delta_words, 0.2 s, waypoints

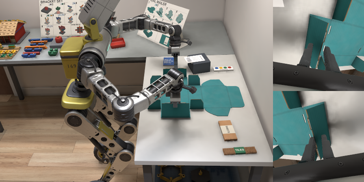R 119 921 1180, 3 95 30, -8 30 -95, 16. L 160 920 1535, -1 95 -31, -9 -31 -95, 28. Base. Camera 1017, -5 58 82, 100 8 0

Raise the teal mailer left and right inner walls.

R left 43 up 18 away 16 tipnear 9 tipleft 3 close 7 L left 9 up 16 near 27 tipaway 9 ccw 1 tipright 4 open 17 B500500500
